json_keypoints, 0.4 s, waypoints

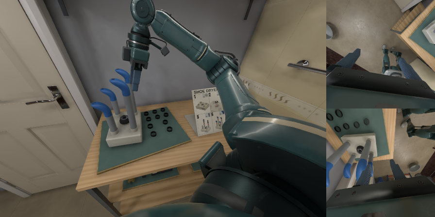R 449 -222 390, 11 25 -96, -94 35 -2, 52. L 435 323 496, 0 0 -100, 0 -100 0, 110. Base. Head -41 36. Camera 95 -58 549, 61 -53 -58, -66 -75 0
{"right": {"points": [435.9, -252.4, 505.4, 482.8, -234.6, 390.6, 415.5, -209.6, 389.4]}, "left": {"points": [435.3, 323.1, 615.8, 435.3, 258.1, 495.8, 435.3, 388.1, 495.8]}, "base": [0.0, 0.0, 0.000], "head": [-0.716, 0.622]}

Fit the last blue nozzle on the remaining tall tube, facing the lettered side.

{"right": {"points": [360.6, -230.6, 479.0, 406.6, -212.0, 364.0, 339.3, -187.0, 363.5]}, "left": {"points": [435.3, 323.2, 615.7, 435.4, 258.2, 495.7, 435.3, 388.2, 495.7]}}
